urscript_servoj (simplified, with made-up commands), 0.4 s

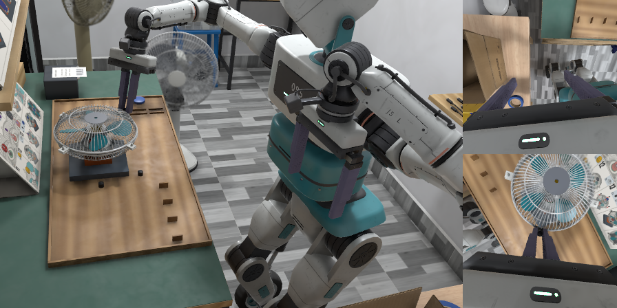R joints 111 81 -106 105 -79 77 160, 458 -388 136, 24 22 -95, 68 -73 0, 14. L joints 137 67 -93 123 130 -112 64, 281 279 307, 0 0 -100, 0 -100 0, 128. Torso joints 334. Base. Camera 788 803 865, -42 -70 -58, -89 45 10
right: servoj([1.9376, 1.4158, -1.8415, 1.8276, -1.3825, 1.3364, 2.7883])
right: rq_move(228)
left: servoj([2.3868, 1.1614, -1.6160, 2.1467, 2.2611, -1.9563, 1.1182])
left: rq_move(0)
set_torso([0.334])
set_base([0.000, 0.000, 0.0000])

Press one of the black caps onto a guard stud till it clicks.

right: servoj([1.9455, 1.4117, -1.8289, 1.8234, -1.3729, 1.3555, 2.7911])
right: rq_move(255)
left: servoj([2.3887, 1.1625, -1.6149, 2.1483, 2.2629, -1.9570, 1.1194])
set_base([0.000, 0.000, -0.0004])
